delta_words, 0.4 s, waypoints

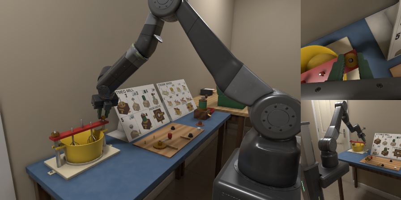R -231 261 850, -27 87 42, 84 0 54, 24. Base. Camera 434, 0 21 98, 100 0 0

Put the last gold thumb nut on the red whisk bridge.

R down 5 tipaway 0 open 10 B500500500
